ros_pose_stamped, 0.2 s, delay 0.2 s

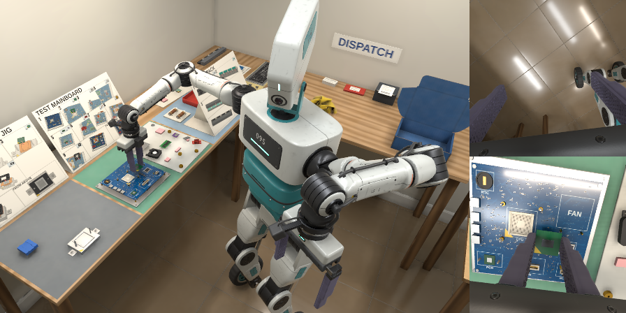R 424 -461 70, -1 1 -100, -88 -47 0, 37. L 362 447 416, 0 0 -100, 0 -100 0, 128. Base. Camera 767 748 1146, -44 -63 -64, -84 54 5
right_pose: {position: {x: 0.4235, y: -0.4606, z: 0.0696}, orientation: {x: -0.859, y: 0.513, z: 0.006, w: 0.002}}
right_gripper: {position: 0.0369}
left_pose: {position: {x: 0.3620, y: 0.4467, z: 0.4156}, orientation: {x: -1.000, y: -0.001, z: -0.001, w: 0.000}}
left_gripper: {position: 0.1280}
base: {forward: 0.0000, left: 0.0000, turn_left: 0.000}

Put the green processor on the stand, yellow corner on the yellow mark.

right_pose: {position: {x: 0.4697, y: -0.4496, z: 0.0481}, orientation: {x: -0.861, y: 0.509, z: 0.001, w: 0.001}}
right_gripper: {position: 0.0327}
left_pose: {position: {x: 0.3618, y: 0.4469, z: 0.4152}, orientation: {x: -1.000, y: -0.001, z: 0.000, w: 0.000}}
base: {forward: -0.0002, left: 0.0000, turn_left: 0.000}
